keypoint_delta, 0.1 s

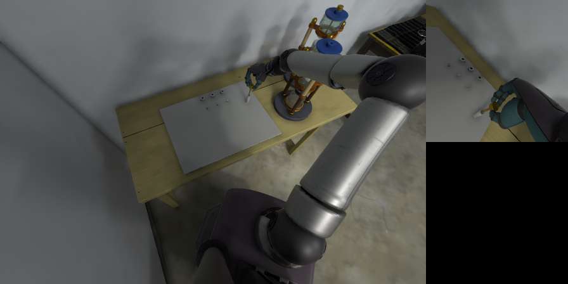R 183 621 613, -2 100 4, -63 -5 78, 14, tips 15 31 124, 24 61 126, 6 60 125, -10 40 61, -21 39 54. Camera 749, 0 89 45, 100 0 0

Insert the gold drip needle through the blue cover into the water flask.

R501483500491499511508501490t501510498i499493498m500496499r500501497l500501498
